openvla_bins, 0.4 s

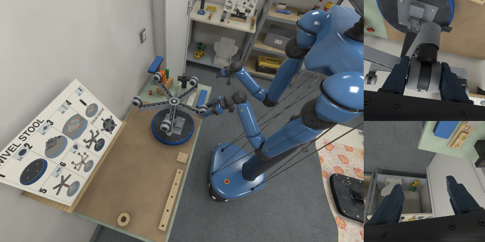R 317 -356 1331, -17 0 99, -98 13 -17, 72. L 133 -60 1004, -74 27 62, -18 80 -57, 50. Base. Camera 1129, 7 -57 -82

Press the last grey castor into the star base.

128 128 128 128 128 128 195 128 129 129 128 128 128 178 128 128 128
